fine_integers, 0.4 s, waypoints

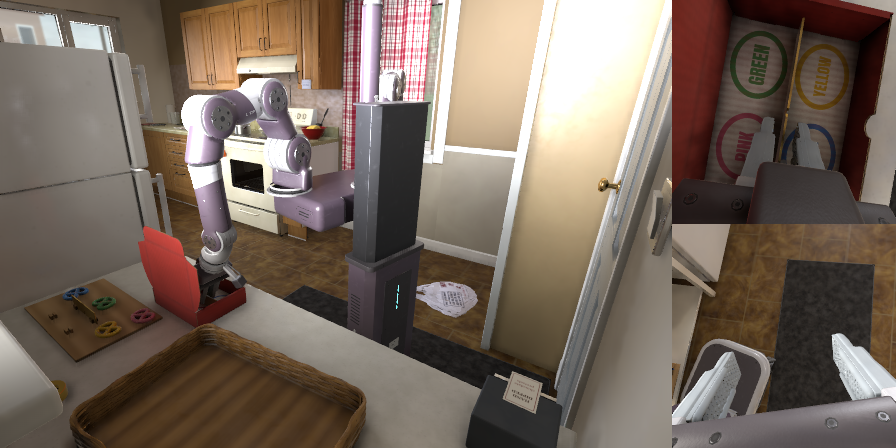R 263 -313 128, 46 26 -85, 50 -87 0, 94. L 98 458 33, 42 9 -90, 21 -98 0, 22. Base. Camera -769 758 566, 69 -63 -36, -67 -74 1
26322,-31332,12830,-27948,-7482,-8055,9400,9798,45757,3284,-30025,-3216,-6809,2185,0,0,0

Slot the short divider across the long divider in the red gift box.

26332,-31356,12816,-27937,-7470,-8042,9400,11668,46016,9711,-29984,-3191,-6744,2185,6,51,-2
